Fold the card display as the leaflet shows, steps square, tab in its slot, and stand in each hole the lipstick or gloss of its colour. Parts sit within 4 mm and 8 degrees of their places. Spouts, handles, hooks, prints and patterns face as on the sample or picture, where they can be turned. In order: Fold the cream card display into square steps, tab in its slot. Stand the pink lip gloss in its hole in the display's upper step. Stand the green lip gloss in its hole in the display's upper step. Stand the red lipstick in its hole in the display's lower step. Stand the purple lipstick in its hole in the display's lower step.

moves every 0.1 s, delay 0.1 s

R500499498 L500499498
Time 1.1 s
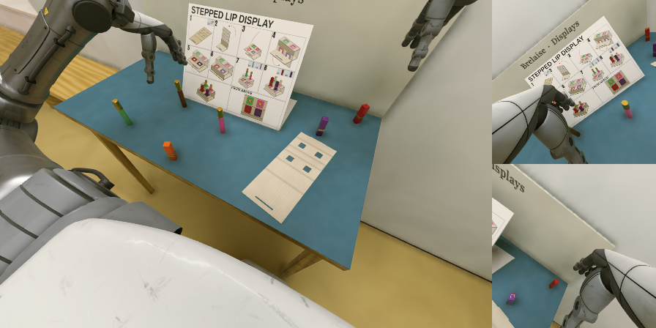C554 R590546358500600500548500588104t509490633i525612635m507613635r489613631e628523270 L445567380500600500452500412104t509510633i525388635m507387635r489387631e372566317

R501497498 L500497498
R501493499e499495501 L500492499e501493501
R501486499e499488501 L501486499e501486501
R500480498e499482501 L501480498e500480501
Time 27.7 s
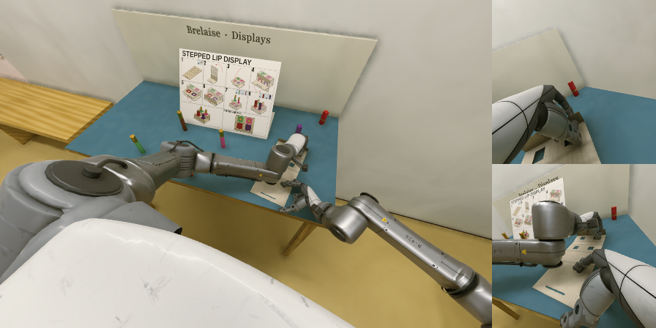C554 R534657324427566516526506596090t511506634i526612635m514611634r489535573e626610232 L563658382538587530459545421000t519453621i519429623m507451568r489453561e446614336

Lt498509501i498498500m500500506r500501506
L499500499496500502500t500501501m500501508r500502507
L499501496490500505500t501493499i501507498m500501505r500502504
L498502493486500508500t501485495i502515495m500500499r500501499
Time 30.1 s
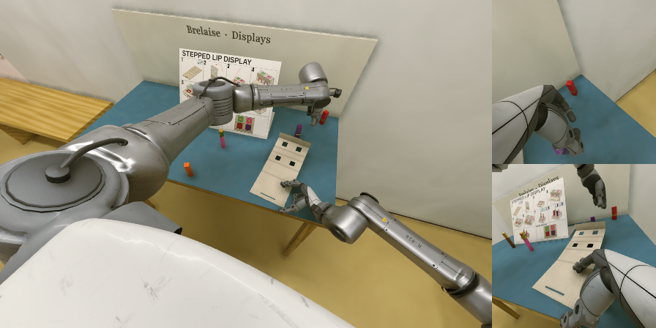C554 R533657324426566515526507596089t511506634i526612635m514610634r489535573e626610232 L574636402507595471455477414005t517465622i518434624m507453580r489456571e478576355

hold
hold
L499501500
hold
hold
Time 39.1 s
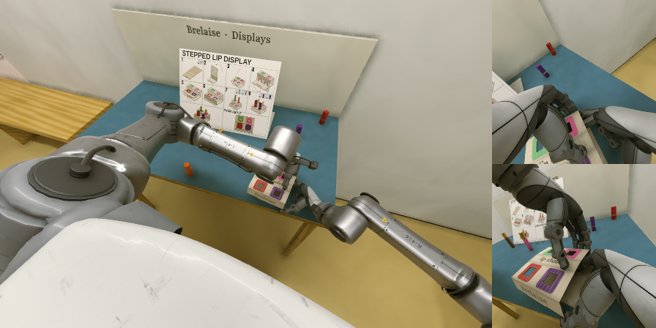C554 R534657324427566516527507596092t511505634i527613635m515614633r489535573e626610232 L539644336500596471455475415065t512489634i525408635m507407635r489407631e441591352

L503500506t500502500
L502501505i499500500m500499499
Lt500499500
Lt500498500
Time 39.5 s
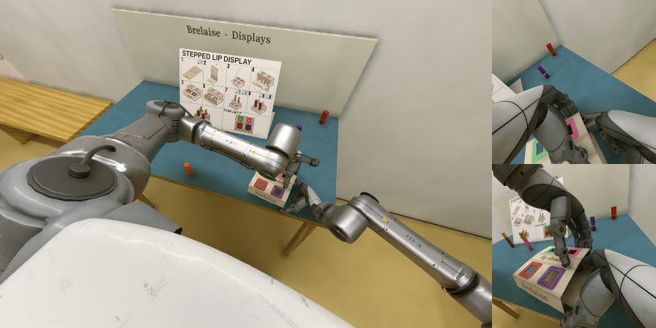C554 R534657324427566515526507596091t511505634i527613635m515614633r489535573e626610232 L541644338500596471455474415068t511493634i525408635m507408635r489407631e441590352

hold
Lt500497500
hold
L500501501502500499500t501497500
L500502502505500497500t501497500
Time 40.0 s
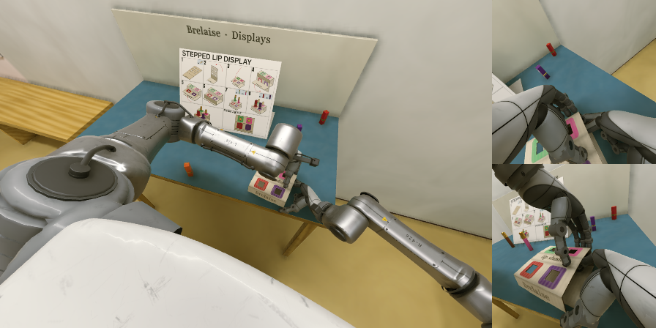C554 R534657324427566515526507596092t511505634i527613635m515614633r489535573e626610232 L541644338500596472455475414068t512492634i524408635m507408635r489407631e441590352

L500503500507500496500
L499502499507500496500t501496500
L499502499
Lt501495500
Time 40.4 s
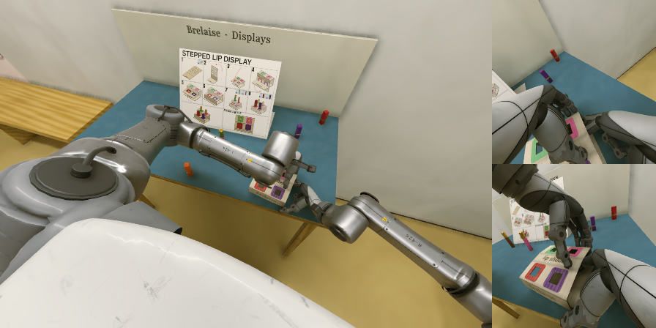C554 R534657324427566515526507596092t511505634i526613635m515614633r489535573e626610232 L541644339505598480454485413067t512492634i524408635m507408635r489407631e440593351

hold
hold
L501501503
L502501504
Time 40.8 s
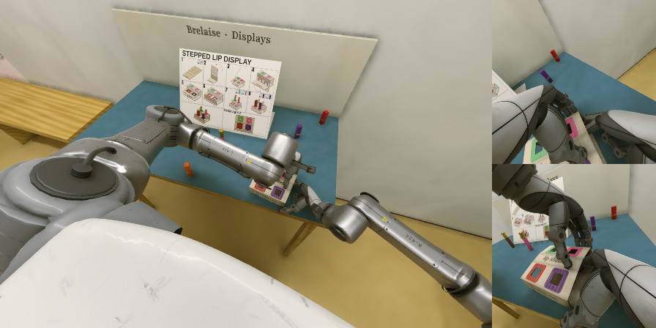C554 R534657324427566515526507596092t511505634i526613635m515614633r489535573e626610232 L541645339505598480454484413067t512491634i524408635m507408635r489407631e440593351

L502501504502499499500t501495501
L501501503504500498500t501493501
hold
Lt502490500
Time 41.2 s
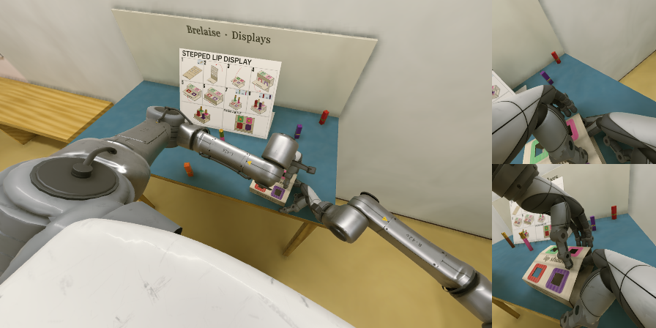C554 R534657324426566515526507596092t511505634i526613635m515614633r489535573e626610232 L541645340506598483453487413070t511494634i524408635m507408635r489407631e440594351

Lt502490500
Lt502489500
L500501502t502489500
R498508498495500498500 Lt502488500
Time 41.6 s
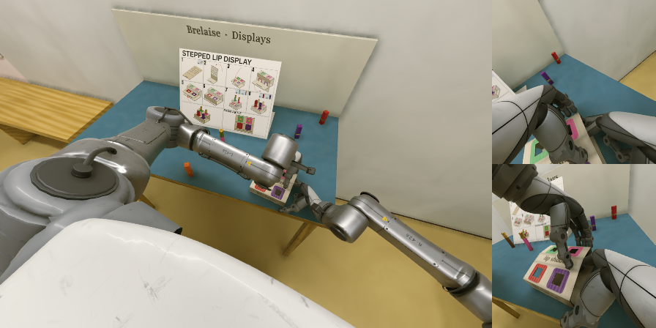C554 R534657324426566515526507596092t511505634i526613635m515613633r489535573e626610233 L541645340506598483453488413069t511493634i524408635m507408635r489407631e440594350

R498508498494500497500 L500499502
R497508498494501496500 L500498502t502488500
R497508498494501496500 L500499502502499499500t502488500
R497508498494500496500 L500500502503499498500t502487500
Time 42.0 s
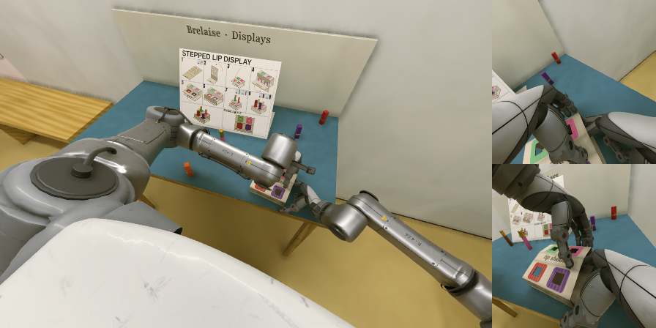C554 R534657324429569515527508596092t511505634i527613635m516614633r489535573e626610233 L541645340507598483454488412069t511493634i524408635m507408635r489407631e440594350

L500501502504500498500
R497508499495500498500m490499502 L500502501504500498500t502486499
hold
Lt502485499
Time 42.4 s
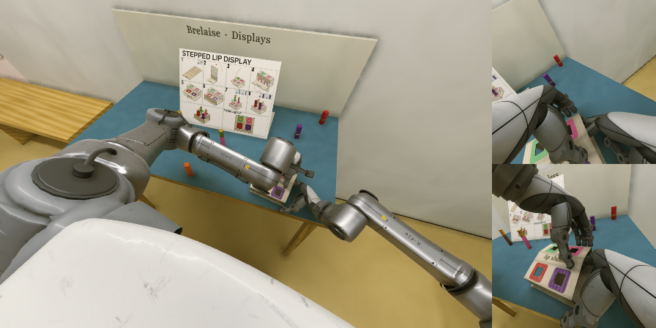C554 R534657324429569514527508596092t511505634i527613635m516614633r489535573e626610234 L541645340508599487453493412068t512492634i524408635m507408635r489407631e439595350

hold
hold
Lt502485500
L500502502t501495500i500503500m500503500r500504500
L500503501502500499500t500498500i500505500m500505500r500505500
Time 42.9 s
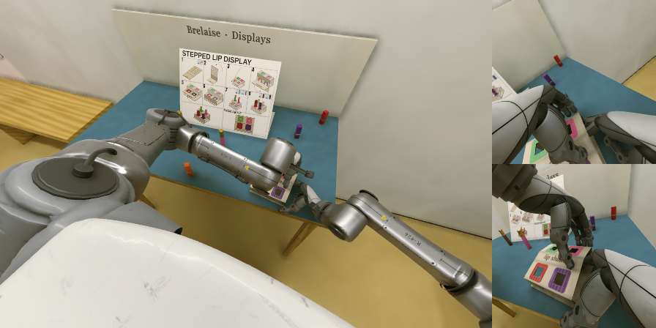C554 R534657324429569515527508596092t511505634i527613635m516613633r489535573e626610233 L541645340508599487453493412067t512492634i524408635m507408635r489407631e439595350

L499504500503500498500t500498500m500505500r500505500
L498505499503499498500t500498500i500505500m500505500r500505500
L497506498503499498500t501493501i500501500m500501500
L497506498503500498500t501483500i500506500m500502500
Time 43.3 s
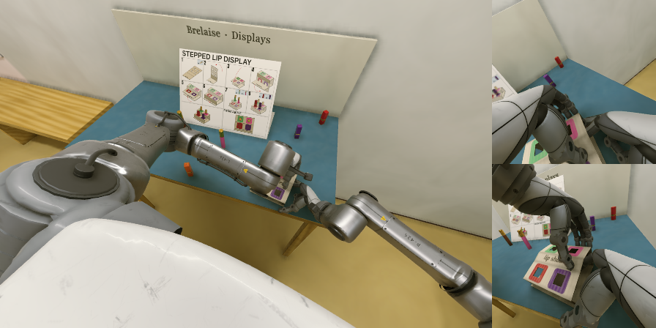C554 R534657324429569515527507596092t511505634i527613635m517614633r489535573e625610233 L541645339510599490453496412062t511493633i524414635m506414635r489414631e439596349

L497507498503500498500t501484500m500502500r500504500e498504497
L498508498503499498500t500491500i500503500m500501500r500501500
L498508498503499498500t500493500
L497509497503500498500t500493500r500502500
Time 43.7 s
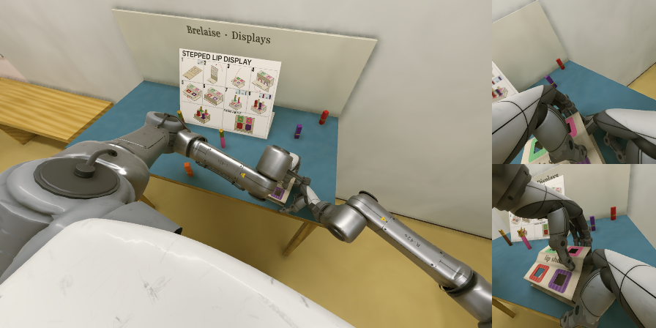C554 R534657324429569515527507596092t511505634i527613635m517614633r489535573e625611233 L540646339512599494454500411058t512489634i525415636m507414635r489414631e438598348

R498507500 L497509497t500494500
Lt500494500r500501500
hold
hold
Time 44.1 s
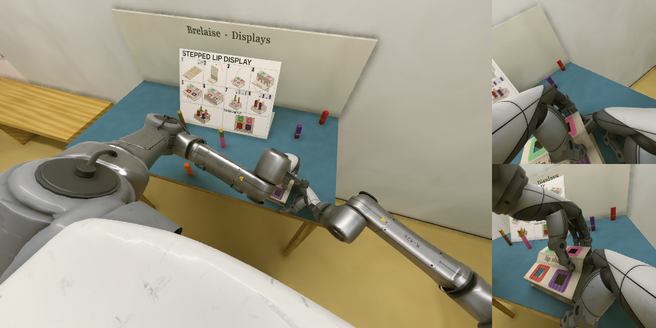C554 R534657324429569516528507596092t511506634i527613635m517615633r489535573e625611233 L540646338513599496453502412057t512487633i525414636m507413635r489414631e437598348

hold
Lt500494500
Lt500495500
L499509500t500495500r499501500
hold
Rm490497502
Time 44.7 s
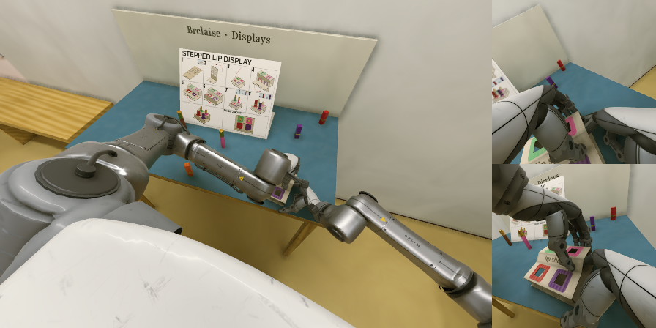C554 R534657324429569516528507596092t511506634i527613635m517615633r489535573e625611233 L540646339513599496453502412057t512487633i525414636m507413635r489413631e437598348

hold
hold
Rm490497503
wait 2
L499510500
hold
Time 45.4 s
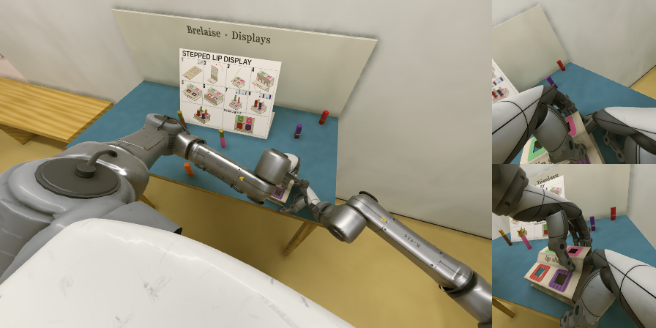C554 R534657324429569515528507596092t511506634i527613635m517615633r489535573e625611233 L540646339514599496453503412057t513487633i525414636m507413635r488413631e437598348

Ri498500500 L499510501
L499510501
L499510501
hold
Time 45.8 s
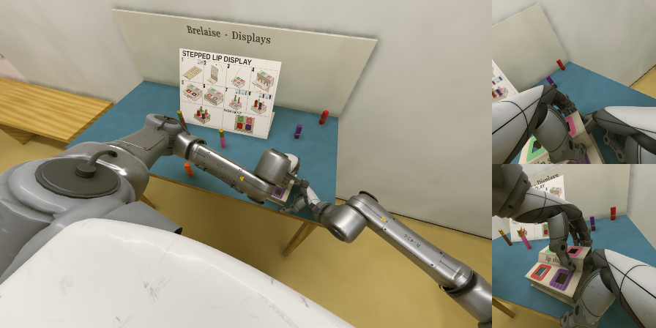C554 R534657324429569515528507596092t511506634i527613635m517614633r489535573e625611233 L541647339513599495453502412055t513486633i525415636m507414635r488414631e437599348

L499508500501499500500
Lt500496501r500501500
Lt500496501
Lt500496501
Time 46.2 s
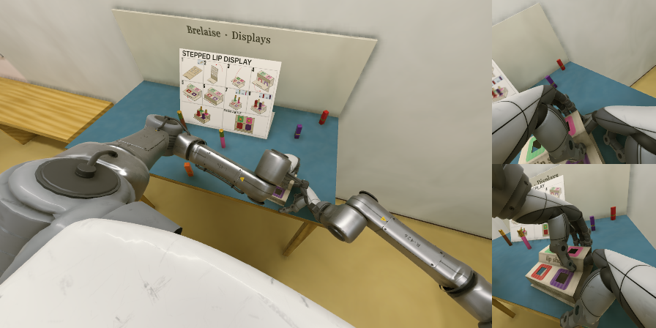C554 R534657324429569515527507596092t511506634i527613635m517614633r489535573e625611233 L541648339513599496453502412054t513485633i525415636m507414635r488414631e437599347

Lt500496501
hold
L499508501
hold
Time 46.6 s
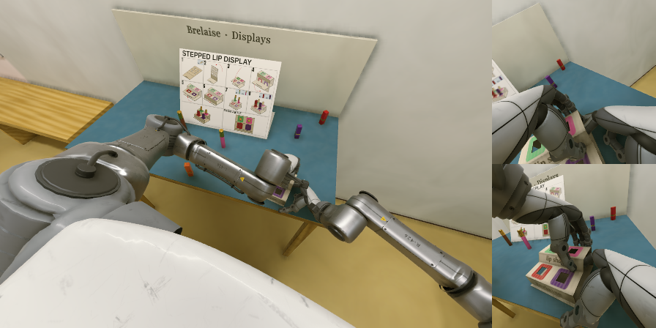C554 R534657324429569515527507596092t511506634i527613635m517614633r489535573e625611233 L541648339513599496453502412054t513485634i525415636m507414635r488414631e437599347

L500509502t500497500
Lt500497500
Lt500497500r500501500
Lt500497500
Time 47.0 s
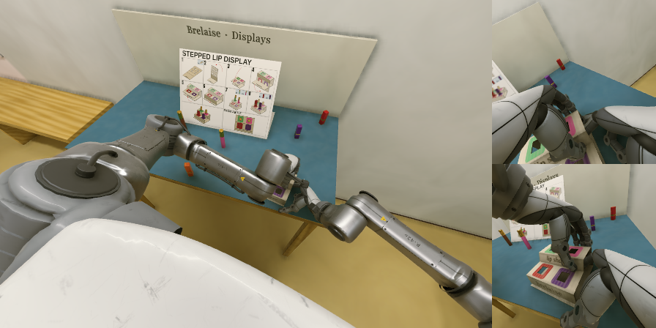C554 R534657324429569515527507596092t511506634i527613635m517614633r489535573e625611233 L541648339513599495453502412053t513485633i525416636m507415635r488415631e437599348

Lt500497500
Lt500497501r500501500
Lt500497501
Lt500497501
Lt500497500
L500508502t500497500r500501500
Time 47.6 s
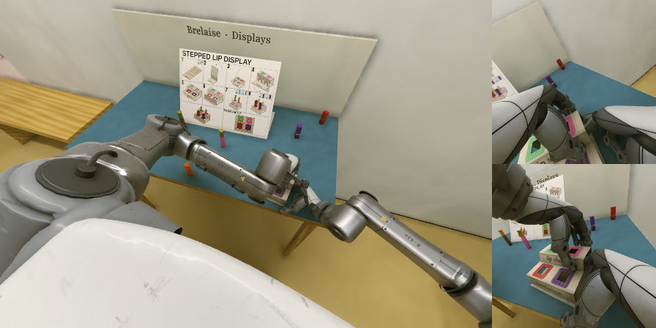C554 R534657324429569515527507596092t511505634i527613635m517614633r489535573e625611233 L541648339513599495453502412053t513484634i525416636m507415635r488416631e438599348

Lt500497500
L500508503t500497501
L500508503t500497501r500501500
L500508503t500497501
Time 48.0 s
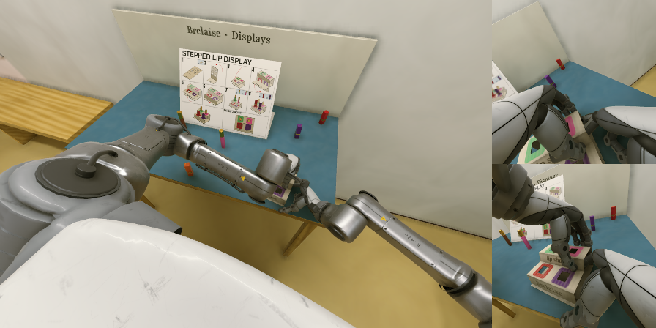C554 R534657324429569515527507596092t511505634i527613635m517614633r489535573e625610233 L541648340513599495453502412053t513485633i525417636m507415635r488417631e438599348

Lt500496500r500501500
Lt500496500r500501500
Lt500494500r500501500
Lt500493500i500501499r500502500
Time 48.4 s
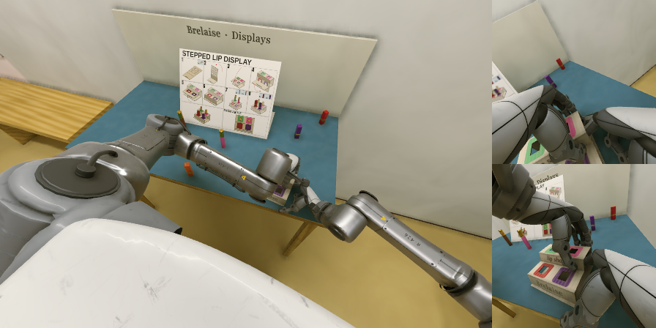C554 R534657324429569515527507596092t511505634i527613635m517614633r489535573e626610233 L541648340513599495453501412053t513486633i525418636m507415635r488418631e438599348

Lt500492500i500502499
R499500501500500500500 L499500501500500500500t500491500m500501500
Lt500490500i500502500
Rm492499501 Lt500490500i500503500m500502500
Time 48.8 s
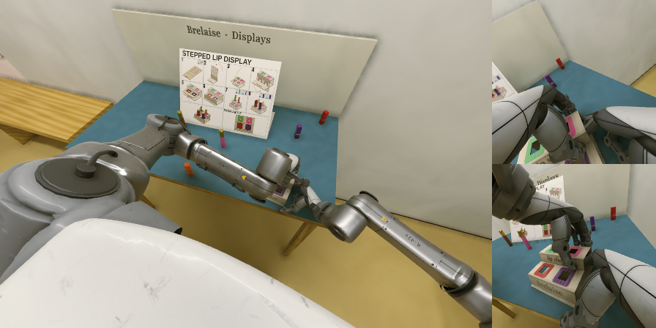C554 R534657324428567516527506596091t511505634i526613635m515613634r489535573e626611232 L541648340512599494453500412051t513485633i525418635m507415635r488418632e438598348

Ri500501500m493502501 Lt500489500i500504500
Lt500489499i499505499m500501499
Ri501500500 Lt500488499i499506499m500501499r500502499
R499503499497500497500 L500503501t500487498
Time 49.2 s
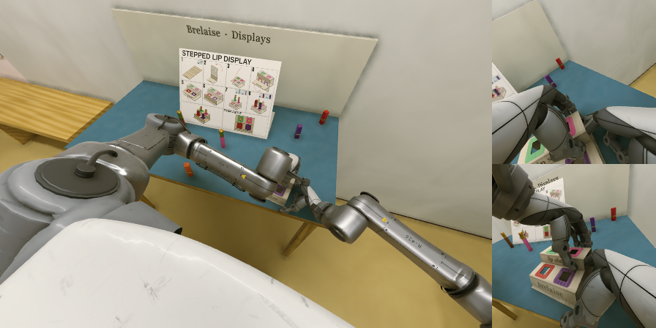C554 R534657324428567516527506596091t511505634i525613635m514612635r489535573e626610232 L541648339512599494453500412049t513483634i525418635m506417635r488418632e438598347

R499505498496500496500i500499500m493502500 L500505502502499499500t500486498i500507499m500502500r500503499
R498506498495500496500 L500506502t500485498r500504499
R497508498494500496500 L500507502503500499500t500484498i500507499
R497508498494500495500m491502501 L501508503t500482498i499507499m500501500r500502500
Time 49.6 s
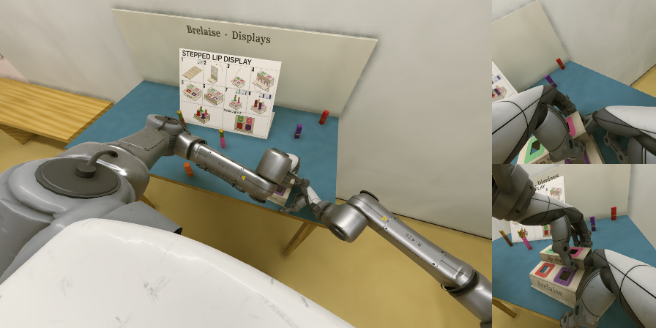C554 R534657324429569515527507596091t511505634i526613635m516613634r489535573e626610233 L541648340513599495454501411047t513483633i525420635m506418634r488419631e438599347

R497508498 Lt501481498i499507499m500501500r500501500
Ri497499500 L500507503501499499500t501479497i499507499m500501500r500499500
Rm488501501 Lt501480497
Lt501481498i500506499
